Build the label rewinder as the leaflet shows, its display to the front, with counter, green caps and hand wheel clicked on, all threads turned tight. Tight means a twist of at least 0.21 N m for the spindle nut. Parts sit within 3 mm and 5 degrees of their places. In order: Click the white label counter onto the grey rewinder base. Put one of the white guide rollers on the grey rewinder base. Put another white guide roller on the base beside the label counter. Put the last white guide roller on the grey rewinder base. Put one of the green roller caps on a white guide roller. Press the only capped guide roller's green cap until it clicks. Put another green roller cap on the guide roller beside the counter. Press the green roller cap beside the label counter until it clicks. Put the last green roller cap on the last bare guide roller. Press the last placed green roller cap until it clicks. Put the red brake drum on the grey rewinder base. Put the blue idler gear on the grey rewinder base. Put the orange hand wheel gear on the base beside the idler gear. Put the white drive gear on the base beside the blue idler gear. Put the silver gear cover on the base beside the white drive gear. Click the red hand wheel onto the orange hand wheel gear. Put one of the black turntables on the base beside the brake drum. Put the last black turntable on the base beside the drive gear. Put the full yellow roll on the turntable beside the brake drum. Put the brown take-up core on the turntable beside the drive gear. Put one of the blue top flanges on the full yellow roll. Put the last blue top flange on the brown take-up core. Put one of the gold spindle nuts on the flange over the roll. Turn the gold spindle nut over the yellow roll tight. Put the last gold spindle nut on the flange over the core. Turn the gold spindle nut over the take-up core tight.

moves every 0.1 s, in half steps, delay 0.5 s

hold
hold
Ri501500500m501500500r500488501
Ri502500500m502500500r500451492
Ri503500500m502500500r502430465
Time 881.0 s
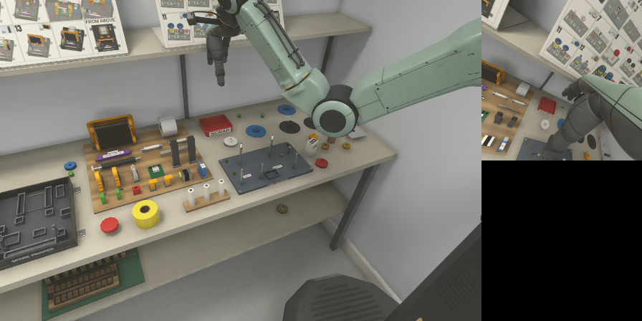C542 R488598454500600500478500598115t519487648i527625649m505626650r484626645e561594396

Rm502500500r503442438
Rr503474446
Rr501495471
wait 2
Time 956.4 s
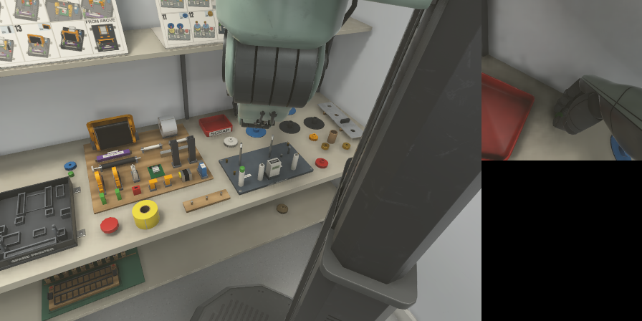C542 R510685531500600500477500597009t519540649i531567651m508569650r487549579e516608419

Rr500500497
Rr500501497
Rt502515495r500501497
R502490494
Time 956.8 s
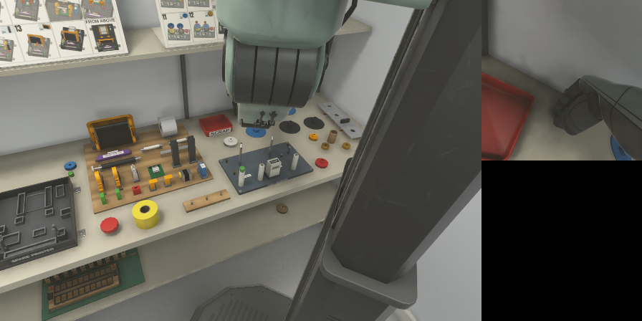C542 R510685531500600500477500597007t520543648i531568650m508570650r487549575e516608419

R505474482r500501497
R509468465
R512472449
R513476441r500501499
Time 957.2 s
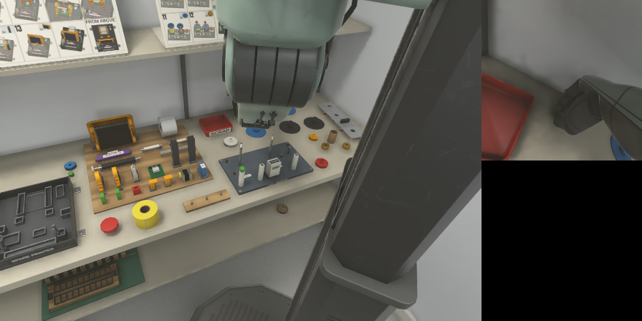C542 R510685531500600500477500597007t520543648i530568650m508570650r487549572e516608419

R513478437
R514480427498500502500
R515482417
R516480407
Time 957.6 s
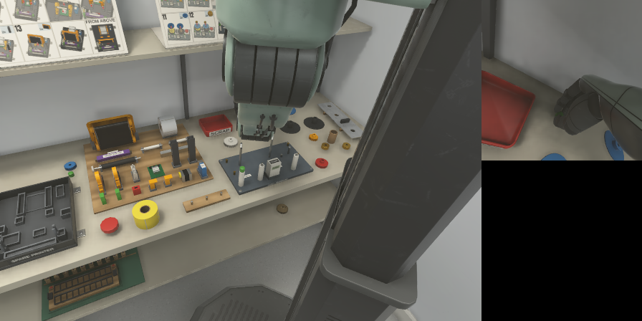C542 R512680525500600501477500597007t520543648i530568650m508570650r487551568e516615413

R516476399
R517476393
R519478391
R517480391
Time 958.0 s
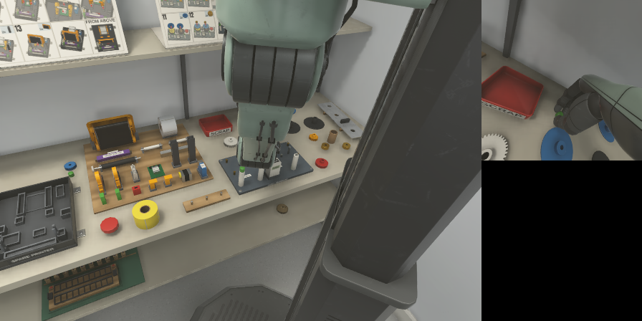C542 R515674508500600501477499597007t520543648i530568650m508570650r487551568e517629394

R517480391
R517478391
R517478391
R515480391
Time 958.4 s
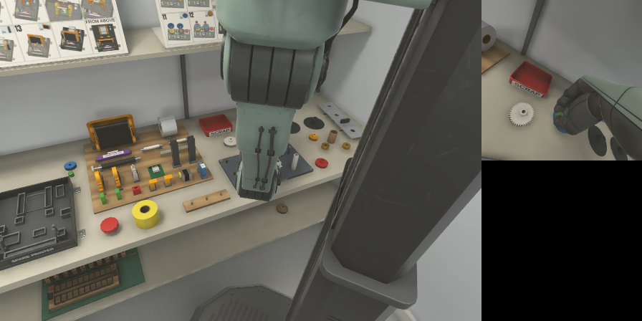C542 R519669485500600501477499597007t520543648i530568650m508570650r487551568e517638375

R515482393
R515482397
R514484405
R510492423
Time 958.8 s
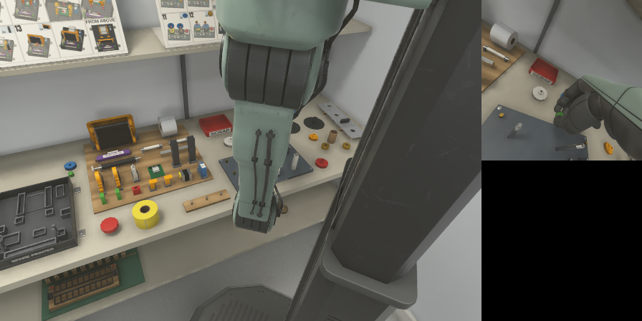C542 R523664461500600501477499597007t520543648i530568650m508570650r487551568e515643356

R507502444
R505508468m499492496
R503512490
R500510500
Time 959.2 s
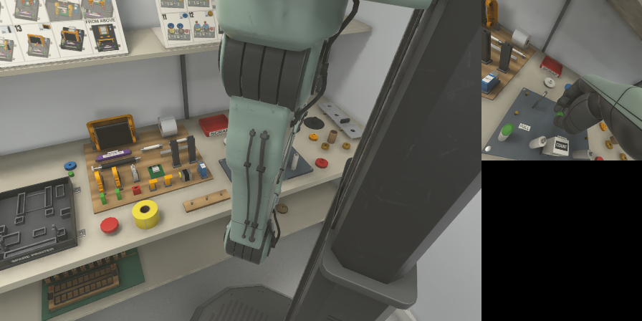C542 R526660438500600501477499597007t520543648i530568650m508570650r487551568e510644339

R500506500
hold
hold
hold
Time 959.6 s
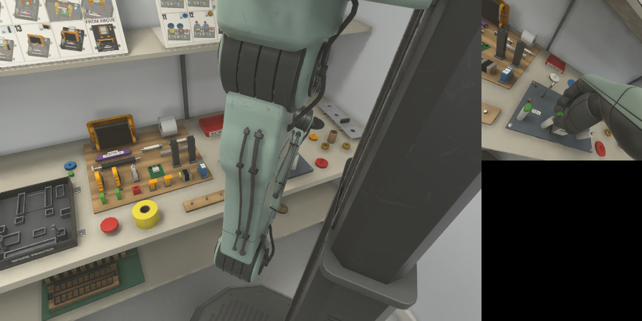C542 R527661430499600500477499597007t520543648i530568650m508569649r487551568e507643333

R498504500
R498508500
R498512500
R500514500
R500512500
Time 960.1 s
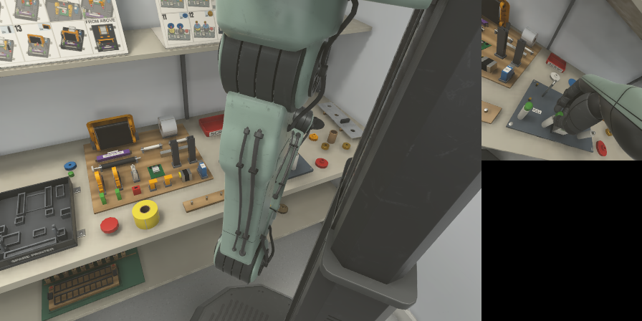C542 R527661430500600500477500597007t520543648i530568650m508569649r487551568e507643333

R500510500
R500506500
hold
hold
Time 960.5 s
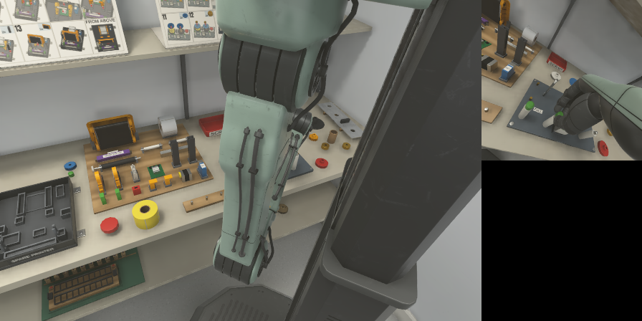C542 R527664430500600500477500597007t520543648i530568650m508569649r487551568e506643332

Rt501507498i499496499m500496499
Rt500501500i500499500m500499500
Rt500499500i500501500m500501500
R500502500
Rt500500499i500501500m500501500
Rt500499500i500502500m500501500
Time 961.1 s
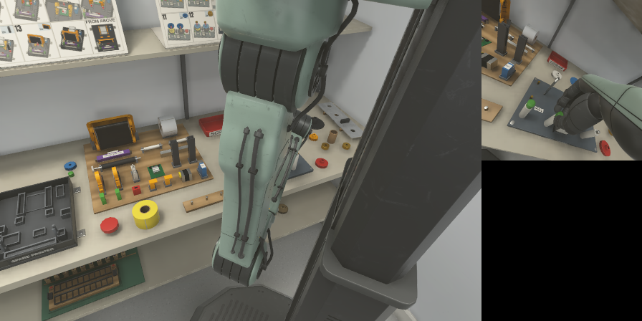C542 R527665430500600500477500597007t520543648i530568650m508569649r487551568e506643331

Rt500496500i500506500m500506500r500500501
Rt500494500i500508499m500507500r500498505
Rt500496500i500505500r500499506
Rt500499500i500502500m501501500r500499506
Rr500499506
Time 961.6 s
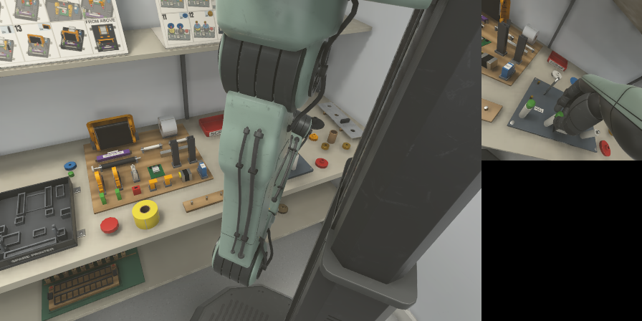C542 R527665430500600500477500597010t520541649i531569650m508571650r487551568e506643331

Rr500499505
Rm500499500r500499504
hold
hold
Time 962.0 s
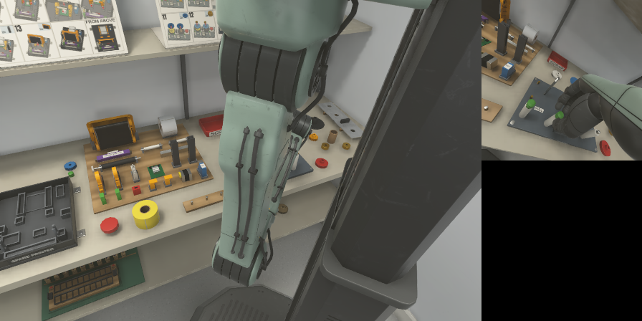C542 R527666430500600500477500597023t520536648i531577650m508578650r487550573e506643331

R500488500
R500478502
R497476508
R497480514
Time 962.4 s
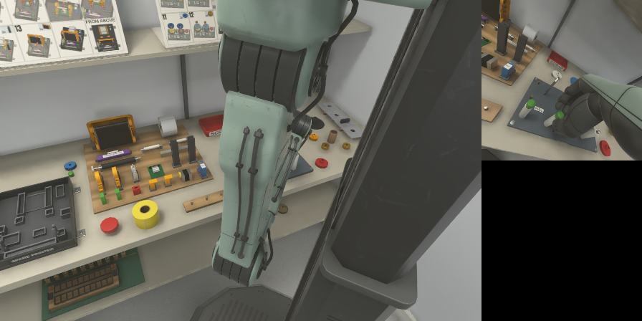C542 R527665430500600500477500597021t520536648i531576650m508576649r487548579e506643331

R496490524
R496500528
R497510518
R498518506
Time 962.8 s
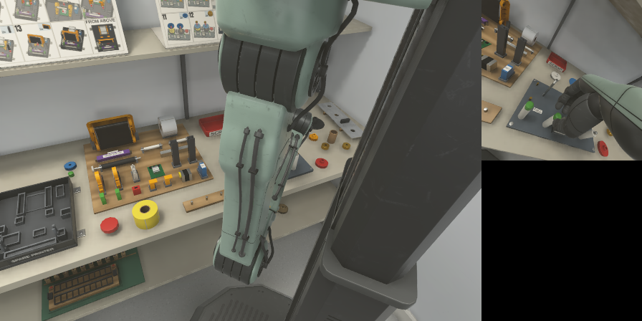C542 R527662431500600500477500597021t520536648i531576650m508576649r487548580e507643333

R500528500
R500540500
R500546500
R500552502
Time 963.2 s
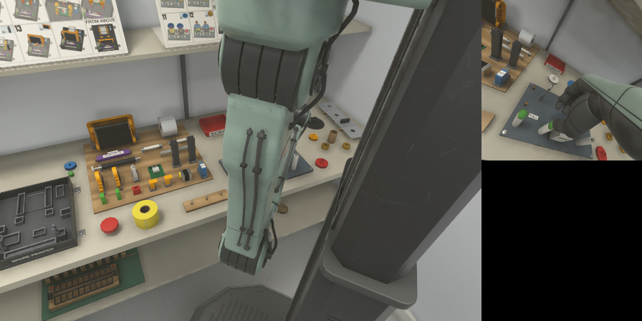C542 R526661436500600500477500597021t520536648i531576650m508576649r487548580e509644337

Rt499499502
R498552502
hold
hold
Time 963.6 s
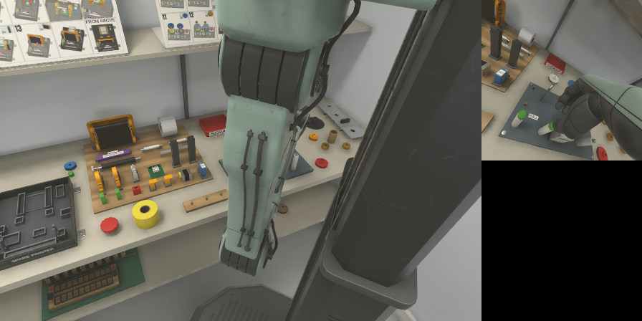C542 R526662436500600500477500597020t520537647i531576650m508576649r487548580e509643337

R500528502t499498502
R498502502
R494476505t499496502
R486452503t499497501m500501500
